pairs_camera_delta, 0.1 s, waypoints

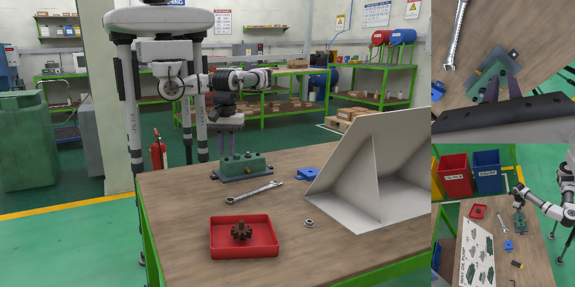R 34 24 960, 3 95 31, -97 -4 22, 19. Base. Camera 414, -3 -95 -31

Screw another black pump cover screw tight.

position x=-19 y=-73 z=+2 rotation rx=+0.0 ry=-0.7 rz=-0.3 grip=+40 | base forward=+0 left=+0 turn_left=+0.0
